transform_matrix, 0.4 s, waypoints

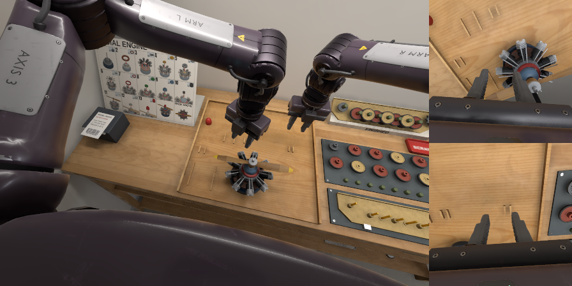R 577 -178 121, 0 0 -100, 1 -100 0, 37. L 447 5 172, -1 2 -100, -49 -87 -2, 41. Base. Head 13 58. Camera 125 15 649, 52 12 -85, 23 -97 0
right matrix: 1.000 0.008 0.001 0.577 0.008 -1.000 0.004 -0.178 0.001 -0.004 -1.000 0.121; gripper: 0.037
left matrix: 0.873 -0.488 -0.010 0.447 -0.488 -0.873 0.025 0.005 -0.020 -0.017 -1.000 0.172; gripper: 0.041
base: 0.000 0.000 0.000
head: 0.228 1.008

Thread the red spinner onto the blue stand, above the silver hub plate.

left matrix: 0.998 -0.068 -0.006 0.482 -0.068 -0.998 0.020 0.038 -0.008 -0.019 -1.000 0.150
